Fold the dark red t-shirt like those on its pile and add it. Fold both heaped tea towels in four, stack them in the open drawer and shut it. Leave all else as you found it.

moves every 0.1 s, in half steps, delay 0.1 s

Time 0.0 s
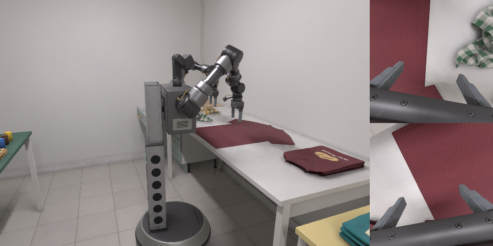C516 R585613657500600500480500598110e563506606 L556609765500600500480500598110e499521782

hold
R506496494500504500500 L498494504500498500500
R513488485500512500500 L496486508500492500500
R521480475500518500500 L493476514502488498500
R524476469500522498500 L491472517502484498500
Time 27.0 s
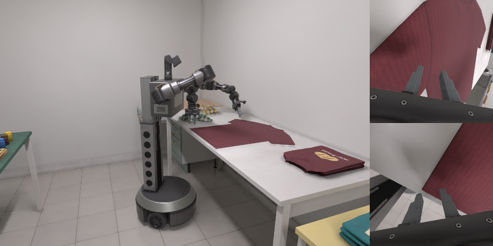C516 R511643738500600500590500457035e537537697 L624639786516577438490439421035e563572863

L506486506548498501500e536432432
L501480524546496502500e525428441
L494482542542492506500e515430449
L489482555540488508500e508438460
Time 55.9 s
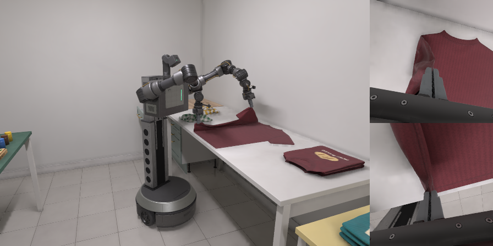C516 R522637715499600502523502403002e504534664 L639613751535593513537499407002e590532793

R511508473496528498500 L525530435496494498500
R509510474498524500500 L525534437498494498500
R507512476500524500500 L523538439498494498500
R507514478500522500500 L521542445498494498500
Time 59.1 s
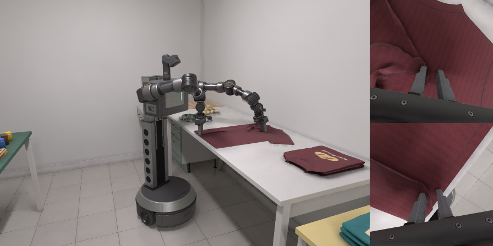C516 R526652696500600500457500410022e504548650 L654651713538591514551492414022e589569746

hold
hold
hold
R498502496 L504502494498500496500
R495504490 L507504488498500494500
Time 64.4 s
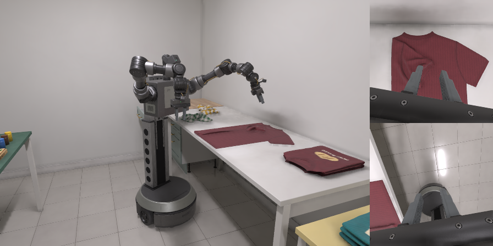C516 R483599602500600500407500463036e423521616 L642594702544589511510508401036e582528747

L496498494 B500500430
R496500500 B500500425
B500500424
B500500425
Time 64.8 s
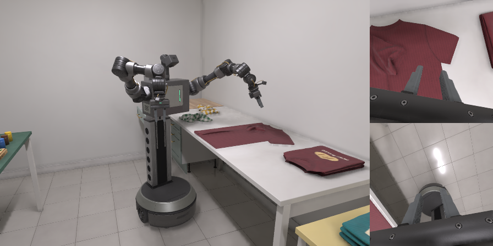C516 R455600598500600500402500481036e402521621 L630593668545589503492508401036e579528726

B500500429
B500500437
B500500449
R504498502 L502500504 B500500462
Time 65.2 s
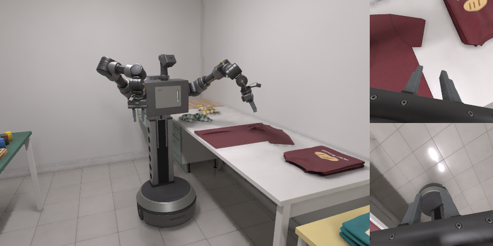C516 R422600601500600500400500503036e372521637 L607593631545589494471508405036e569528696

L504500504 B500500477
R506498502 L506500504
R506500500 L506502504
Le498494504
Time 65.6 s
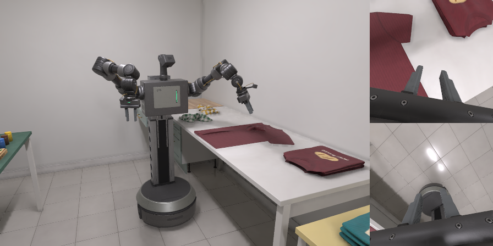C516 R416600602500600500400500507036e368521640 L603593626545589492467508406036e567528691

hold
hold
hold
hold
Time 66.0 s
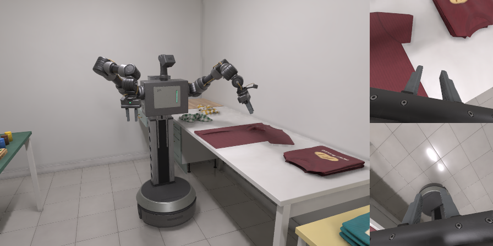C516 R417600602500600500400500507036e368521640 L603593626545589492467508406036e567527692

hold
hold
B504500500
B510500500
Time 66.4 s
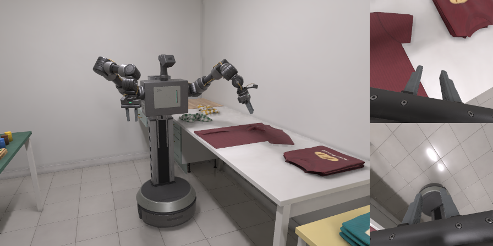C516 R417600602500600500400500507036e368521639 L603593626545589492467508406036e567527691

B517500500
B523500500
B530500500
B536500500
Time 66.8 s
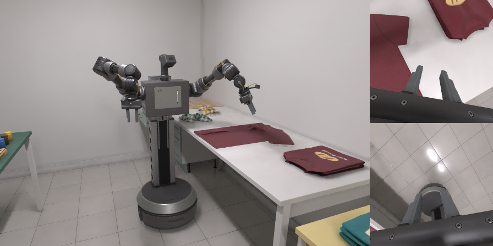C516 R420600594500600500400500507036e371521631 L606593617545589492467508406036e570527683

B542500500
B547500500
B552500501
B557500501
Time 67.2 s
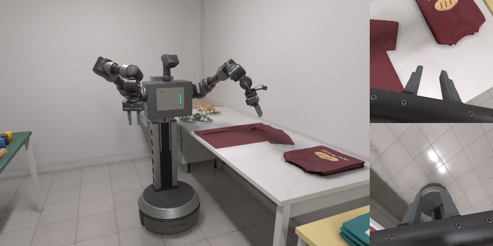C516 R426600576500600500400500506036e378521613 L613593600545589492467508406036e576527666

B562500501
B564500500
B568500500
B571500500
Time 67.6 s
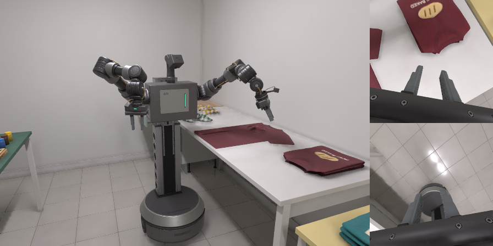C516 R436600551500600500400500506036e387521588 L622593575545589492467508406036e585527641

B573500501
B575500501
B576500501
B577500500
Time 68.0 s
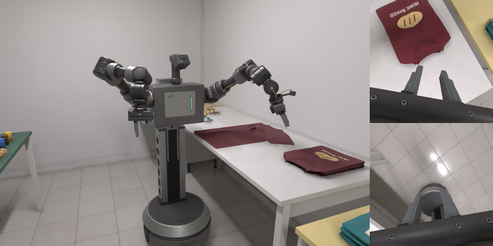C516 R447600522500600500400500506036e398521559 L633593546545589492467508406036e596527612

B577500500
B576500500
B576500501
B572500501
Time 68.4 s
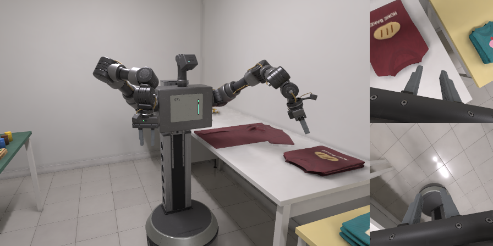C516 R456600496500600500400500506036e406521537 L643593520545589492467508406036e604527590

B570500501
B568500500
B565500500
B561500500
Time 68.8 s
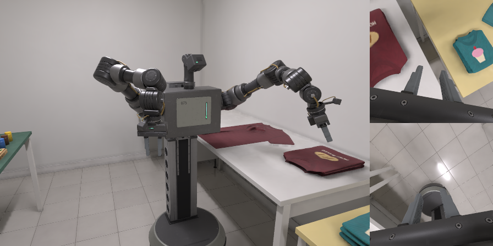C516 R468600465500600500400500506036e419521503 L654593490545589492467508406036e617527556

B556500500
B552500500
B546500501
B541500501
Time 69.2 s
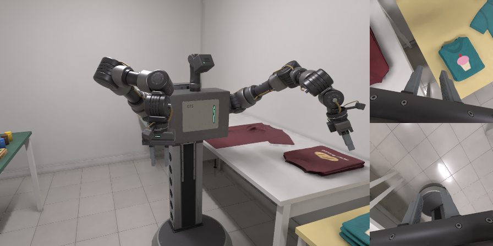C516 R475600445500600500400500506036e426521482 L662594470545589492468508406036e625527536

B535500500
B530500500
B523500500
B516500500
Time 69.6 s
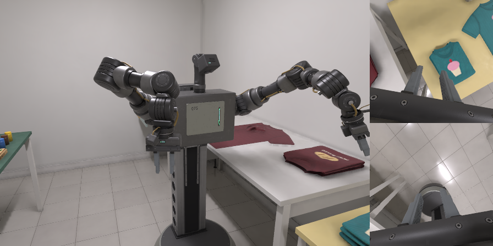C516 R480600433500600500400500506036e431521470 L666594458545589492468508406036e629527524

B510500500
hold
hold
hold
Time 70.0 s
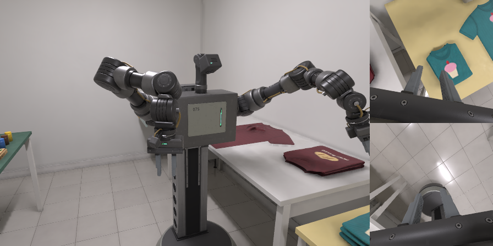C516 R481600431500600500400500506036e432521468 L667594456545589492468508406036e630527522

hold
hold
hold
B500500502
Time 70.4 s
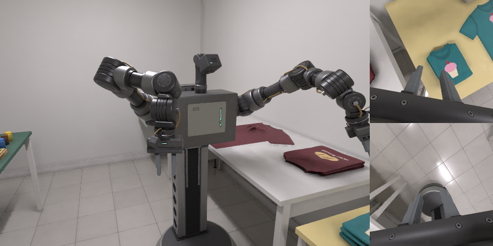C516 R481600431500600500400500506036e432521468 L667593456545589492468508406036e630527522

B500500506
B500500511
B500500517
B500500523
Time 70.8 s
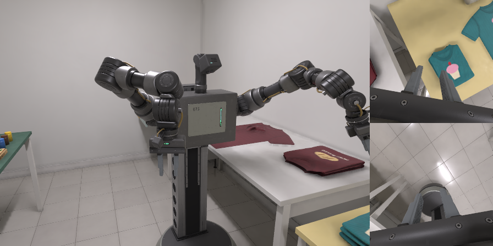C516 R485600430500600500400500503036e435521466 L670593460545589493470508405036e631527525

L502500502 B500500529
B500500534
R502500502 B500500539
L502500502 B500500543
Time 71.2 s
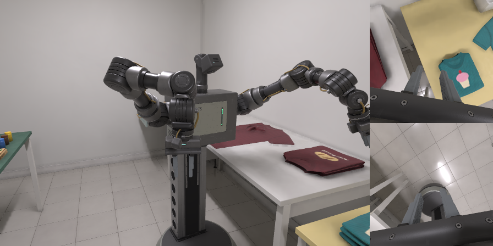C516 R497600428500600500400500495036e443521461 L679593473545589497478508403036e635527533

R502500500 B500500549
R502498500 B500500554
L500500502 B500500558
R502498502 L500500504 B500500561
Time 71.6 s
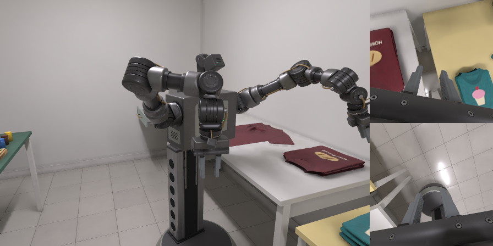C516 R519600427500600500402500481036e460521453 L693593498545589503492508401036e641527550

B500500565
B500500570
B500500574
R502500502 B500500577
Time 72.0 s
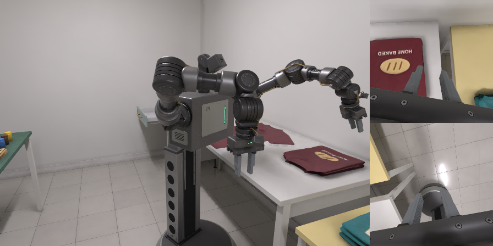C516 R553600432500600500408500460036e492521444 L707593540544589513514508401036e644527582

L500500502 B500500580
B500500581
B500500585
B500500587
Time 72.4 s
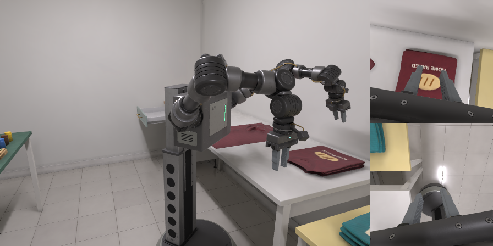C516 R586600446500600500420500440036e525521443 L711593586539589523536508407036e641527612

L500500502 B500500588
B500500588
B500500591
L498498500 B500500592
